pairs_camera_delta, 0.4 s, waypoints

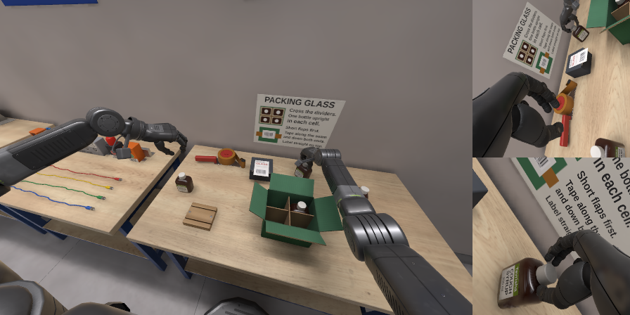R 365 29 821, 22 56 80, -11 -80 59, 39, tips 15 20 125, 24 73 126, 7 73 126, -10 40 66, -22 39 60. L -219 -25 579, 7 50 86, -90 40 -16, 22, tips 15 -28 124, 23 -65 126, 6 -65 125, -10 -41 66, -21 -40 59. Base. Head 13 40. Camera 656, 0 -76 -65

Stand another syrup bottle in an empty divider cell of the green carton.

R: position x=+0 y=+0 z=+0 rotation rx=+0.1 ry=+0.1 rz=+0.1 grip=-13 thumb thumb_x=+0 thumb_y=+3 thumb_z=-1 index index_x=+0 index_y=-10 index_z=+0 middle middle_x=+0 middle_y=-10 middle_z=+0 ring ring_x=+0 ring_y=+0 ring_z=+0 little little_x=+1 little_y=+0 little_z=+0 | L: position x=+0 y=+0 z=+0 grip=+1 thumb thumb_x=+0 thumb_y=+0 thumb_z=+0 index index_x=+0 index_y=+0 index_z=+0 middle middle_x=+0 middle_y=+1 middle_z=+0 ring ring_x=+0 ring_y=+0 ring_z=+0 little little_x=+0 little_y=+0 little_z=+0 | base forward=+0 left=+0 turn_left=+0.0 | head pan=-0.1 tilt=+0.0
